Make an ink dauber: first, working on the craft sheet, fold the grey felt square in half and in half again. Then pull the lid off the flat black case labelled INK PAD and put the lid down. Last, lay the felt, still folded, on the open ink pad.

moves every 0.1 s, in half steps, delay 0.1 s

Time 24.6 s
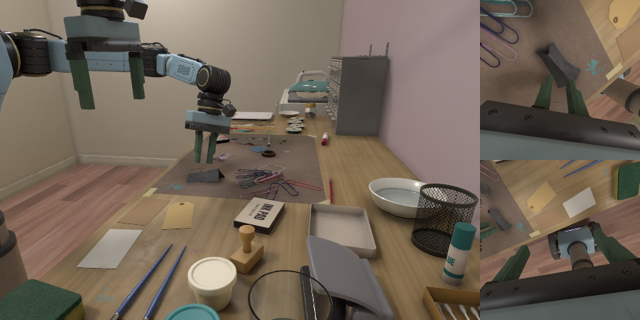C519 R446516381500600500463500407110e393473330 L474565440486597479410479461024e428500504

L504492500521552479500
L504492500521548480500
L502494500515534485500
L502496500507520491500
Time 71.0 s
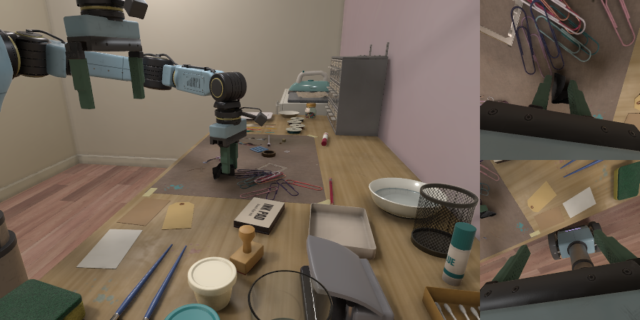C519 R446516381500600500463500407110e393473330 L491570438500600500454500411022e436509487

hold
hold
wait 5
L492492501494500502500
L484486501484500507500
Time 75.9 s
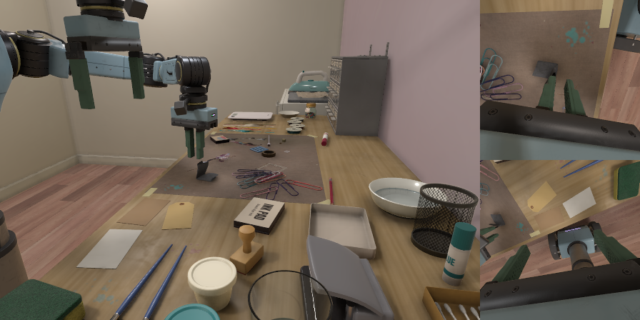C519 R446516381500600500463500407110e393473330 L469561438498600500410499544017e429509502

L500500500
L500500500500500500500
hold
L494504504500496496513
L483514509495488486500
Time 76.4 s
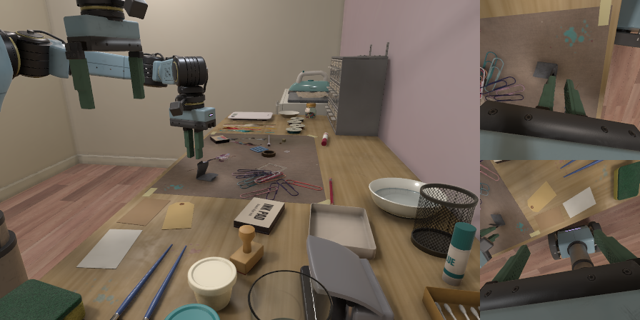C519 R446516381500600500463500407110e393473330 L469561438500600500411500546017e429509502

L475520514493486482500
L479522512493488484500
L492520505495492490500
L510518497498496496500
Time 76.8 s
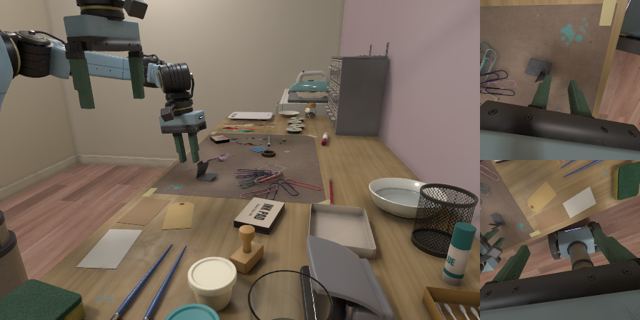C519 R446516381500600500463500407110e393473330 L464565440512599496408513538030e424510509

L522514494
L525512490
L523512490
L521514490
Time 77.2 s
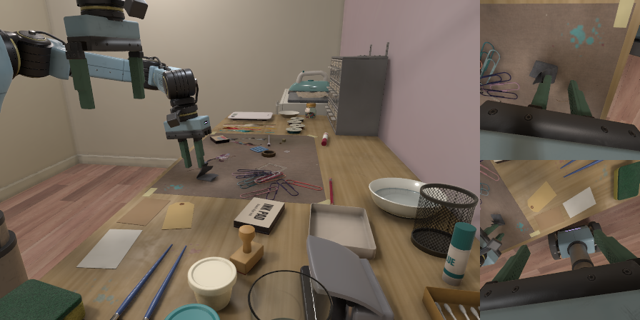C519 R446516381500600500463500407110e393473330 L469568439513599495408514537030e425511508

L520518493
L516522495
L512518497
hold
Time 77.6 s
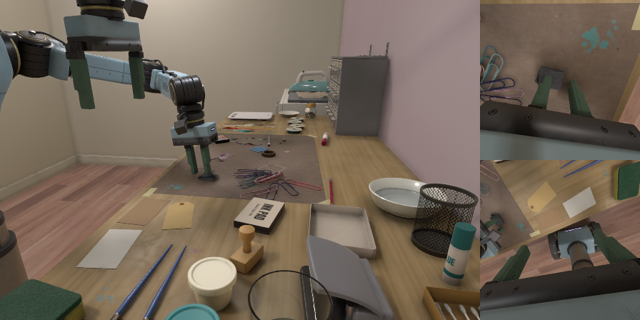C519 R446516381500600500463500407110e393473330 L473572437513599495408513537030e426513504

hold
hold
L500502500
L502506500
L502510498
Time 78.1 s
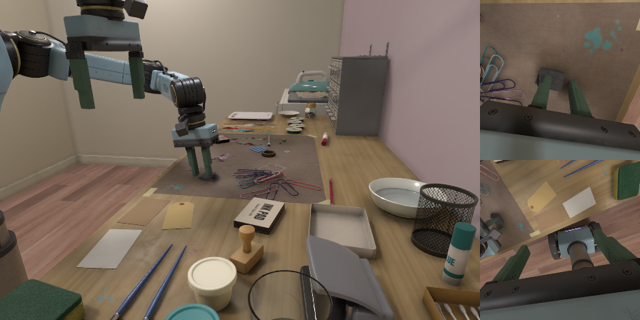C519 R446516381500600500463500407110e393473330 L473573437513599495408514537030e427514504

L502510498
L502510500
L500500500
hold
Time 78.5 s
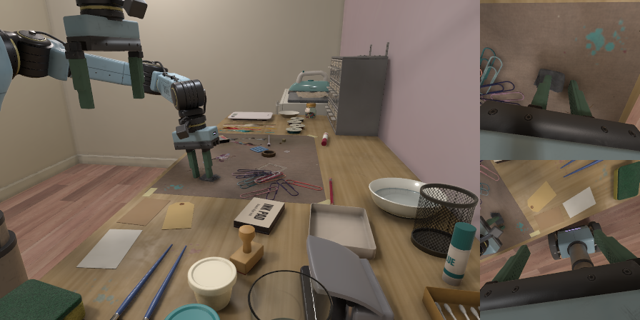C519 R446516381500600500463500407110e393473330 L473574437513599495408514537030e427514503

hold
hold
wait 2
L500500502500500500470
hold
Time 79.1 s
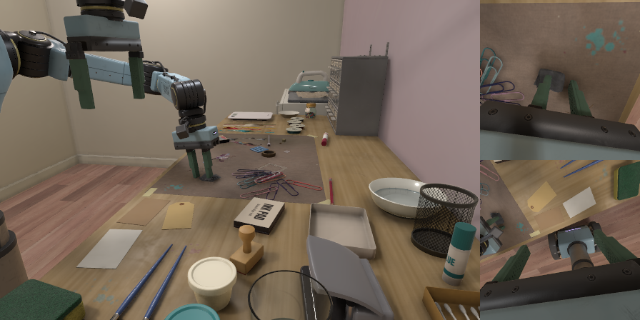C519 R446516381500600500463500407110e393473330 L473574437513599495408514537030e427514503

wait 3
L500504500
hold
L500502500
L500498500
